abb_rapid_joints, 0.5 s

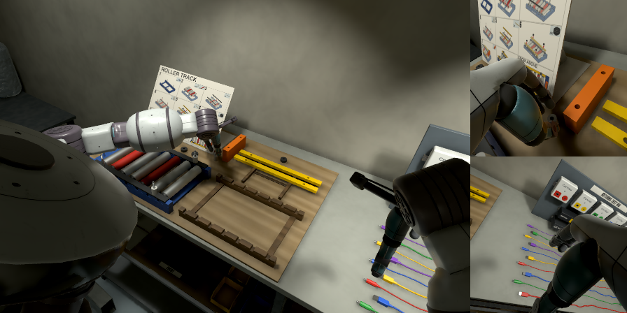R joints 105 59 -45 126 -111 102 -126, 635 -256 320, 0 0 -100, 100 0 0, 119, tips 21 -14 152, 30 130 154, 6 130 155. L joints 90 60 -60 98 36 -90 109, 824 482 71, 30 -10 -95, -31 -95 0, 23, tips 22 -36 153, 30 -80 155, 6 -80 154. Torso joints 412. Base. Camera 128 -288 795, 59 55 -59, 72 -70 6
T_ROB_R: MoveAbsJ [104.6,59.4,-45.0,125.7,-110.7,101.6,-125.8], vmax, fine, tool0;
T_ROB_R: g_MoveTo 119.0;
T_ROB_R: Set_thumb [21.3,-13.6,151.9];
T_ROB_R: Set_index [29.9,129.6,153.6];
T_ROB_R: Set_middle [5.8,130.2,154.5];
T_ROB_L: MoveAbsJ [89.5,60.3,-59.6,98.0,36.3,-89.6,109.1], vmax, fine, tool0;
T_ROB_L: g_MoveTo 23.3;
T_ROB_L: Set_thumb [21.5,-36.3,152.7];
T_ROB_L: Set_index [30.1,-80.0,154.5];
T_ROB_L: Set_middle [5.6,-80.1,154.1];
Set_torso [412.5];
Set_base [0.0,0.0,0.0];

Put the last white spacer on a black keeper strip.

T_ROB_R: MoveAbsJ [104.6,59.4,-45.1,125.6,-110.7,101.6,-125.8], vmax, fine, tool0;
T_ROB_R: Set_thumb [21.2,-13.5,151.9];
T_ROB_L: MoveAbsJ [88.7,59.7,-59.4,97.0,35.0,-89.0,111.7], vmax, fine, tool0;
T_ROB_L: g_MoveTo 23.6;
T_ROB_L: Set_thumb [20.8,-36.6,152.8];
T_ROB_L: Set_middle [5.6,-80.2,154.1];
Set_base [0.0,0.1,0.0];
